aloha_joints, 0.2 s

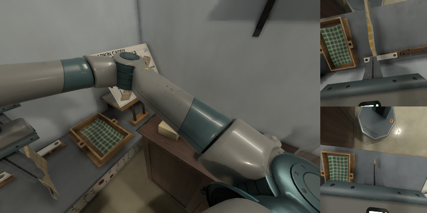R joints 101 -8 -80 97 102 -97 85, 422 184 183, 0 0 -100, -36 93 0, 2. L joints 99 43 -82 97 98 -103 76, 619 259 183, 0 0 -100, -36 93 0, 2. Torso joints 606. Base. Camera 128 -41 534, 67 -42 -62, -53 -85 0
[1.720, 0.749, -1.433, 1.692, 1.707, -1.791, 1.330, 0.01, 1.764, -0.140, -1.399, 1.687, 1.774, -1.689, 1.489, 0.01, 0.606, 0.000, 0.000, 0.000]

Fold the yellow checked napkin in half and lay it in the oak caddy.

[1.748, 0.593, -1.456, 1.519, 1.707, -1.788, 1.332, 0.00, 1.779, -0.001, -1.401, 1.721, 1.800, -1.704, 1.371, 0.00, 0.605, 0.000, 0.000, 0.000]
